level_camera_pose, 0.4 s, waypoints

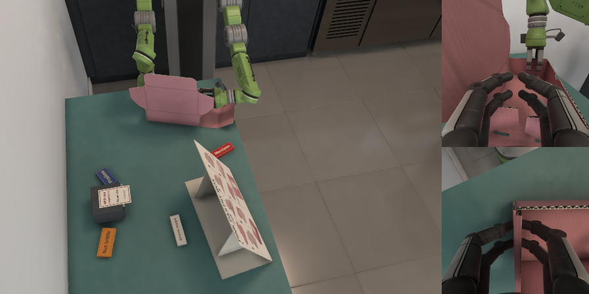R -256 1393 1306, 3 100 0, 99 -3 -10, 4, tips 18 -8 141, 18 13 143, -18 12 143, -18 -8 141. L -65 1333 1244, -99 16 -6, -5 6 100, 7, tips 18 11 146, 18 -12 147, -18 -12 147, -18 13 148. Base. Camera 1428, 3 80 60, 100 -4 0
R436848577503600500599497490004t500500500i500500500m500500500r500500500 L484833561401516494495506600007t500500500i500500500m500500500r500500500 B500500500

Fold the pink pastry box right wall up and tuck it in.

R436849576504600500599496490000t500514493i500471482m500471481r500523490 L472824561403524500512549586006i500501500m500501500r500499499 B501500500
